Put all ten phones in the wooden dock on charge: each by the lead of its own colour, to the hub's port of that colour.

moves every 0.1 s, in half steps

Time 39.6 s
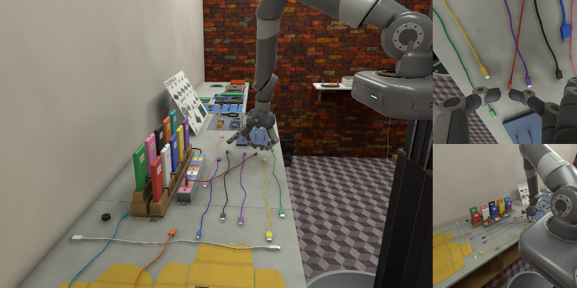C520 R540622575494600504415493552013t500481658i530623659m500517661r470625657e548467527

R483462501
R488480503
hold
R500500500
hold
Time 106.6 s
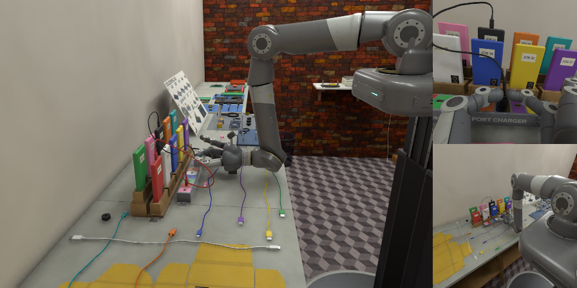C520 R477615535401503516515494599009t500483658i530621661m500515660r470621660e537514525

Rt500496500m500502500r500503497
Rt500501500
Ri500502498m500499500r500505495
R500498500i500501499r500503497
R502496499r500504497
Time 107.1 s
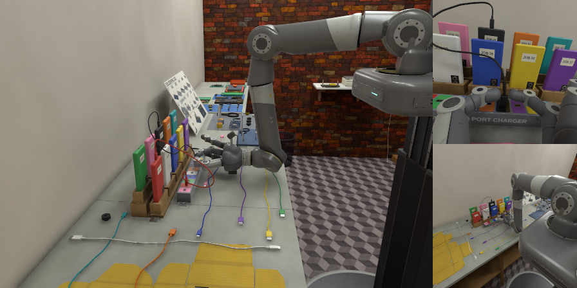C520 R477615534401503516515494599014t500480658i530624658m500517660r470621660e537514525

R508496499r500505495
R518494497r500505495
R534490492499502498500r500502498
R546484486498504496500e506486515
R556482474496512491500
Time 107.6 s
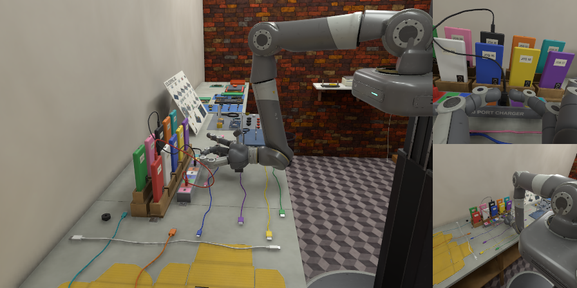C520 R484612533402505517517494598013t500480658i530624658m500517660r470625656e538511528

R558482458495520483500
R554486444492530475500
R551492430487538469500e491452473
R550494420482544464500
R548496414479546461500
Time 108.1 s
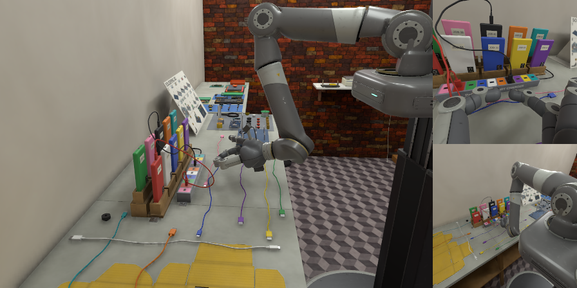C520 R499610517416532543544497590013t500481658i530624658m500517660r470625657e537499524

R547498412475546463500
R545500413472544466500e494462470
R543500412469544468500e498470481
R541500408467544469500e501478491
R538502405465544469500e502488499
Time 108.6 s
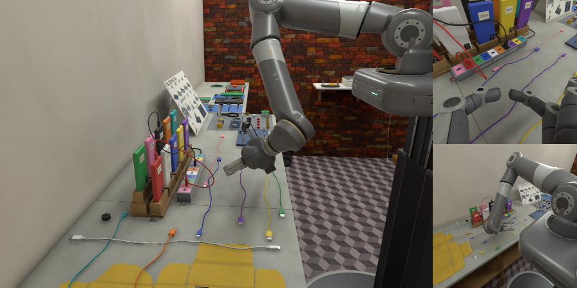C520 R513610493453567558577498564013t500481658i530624658m500517660r470625657e535489518

R537502404462546473500e502498506
R534504402459544476500e504508514
R532506401457542477500e503518518
R528506399456542480500e504528524
R525508398456542484500e505538531
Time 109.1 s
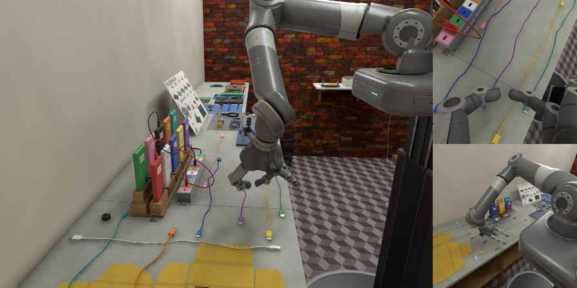C520 R523611466492592539596496529013t500481658i530624658m500517660r470625657e536492520

R525512398456542489500e505546533
R524514398457540490500e506556530
R519518413462534492500e507558527
R514522431467526495500e508554525
R509520455478516499500e507542521
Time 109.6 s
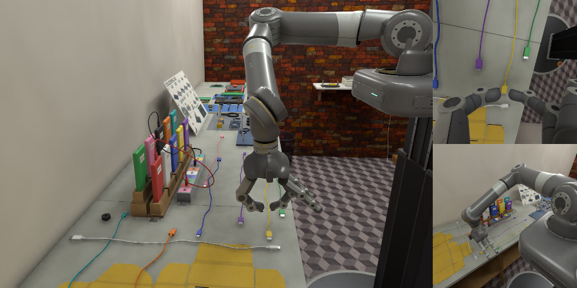C520 R529616441507600505600493498013t500481658i530624658m500517660r470625657e537505526

R504516479488508498500
R501510493496504500500
hold
R500502500498500501500
hold
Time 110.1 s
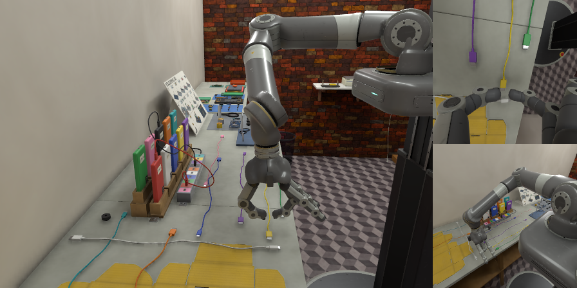C520 R530618438507600500600493495013t500481658i530624658m500517660r470625657e537508527

hold
R500510504
R500522511
R502536514
R503544516e507534512
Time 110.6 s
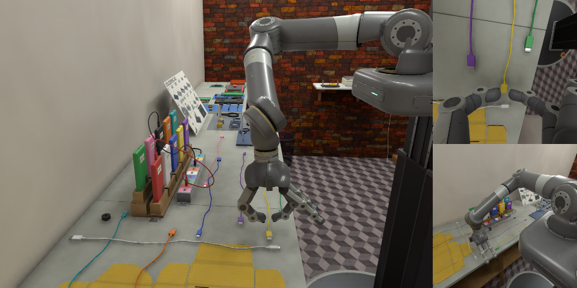C520 R530623440507600500600493495013t500481658i530624658m500517660r470625657e538511528

R504542514
R501532506
R501522502
R500516500
hold
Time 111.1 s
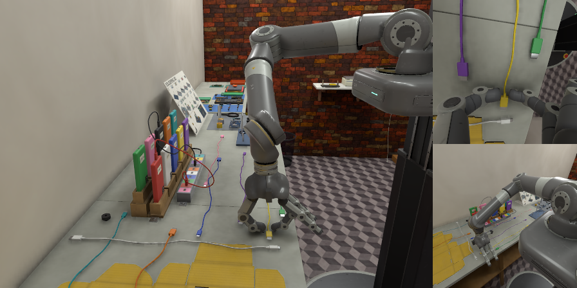C520 R530631442507600500600493495012t500481657i530624658m500517660r470625657e539517529

hold
R502504499t500501501m500498500
Rt500503501m500495500
Rt500503501
Rt500503501m500495500
Rt500503501m500495500
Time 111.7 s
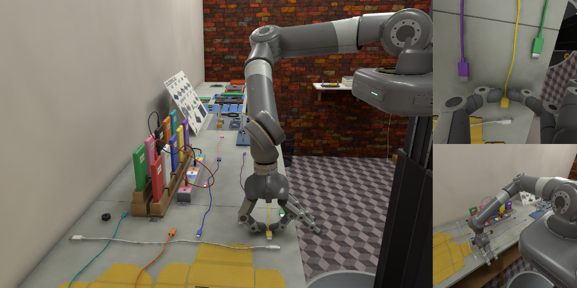C520 R530631442507600500600493495005t500484657i530624658m500512660r470625657e539517529

Rt500503501m500495500
Rt500503501m500495500
Rt500503501m500497500
Rt500503501m500501500
Rt500504501m500501500
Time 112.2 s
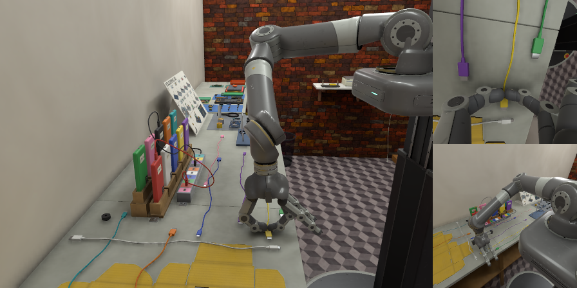C520 R530631442507600500600493495000t500487657i530624658m500509661r470625657e539517529

hold
Rt500504500
Rt500504500
Rt500504500
Rt500504500
Rt500504500
Rt500500499i500501499m500497498
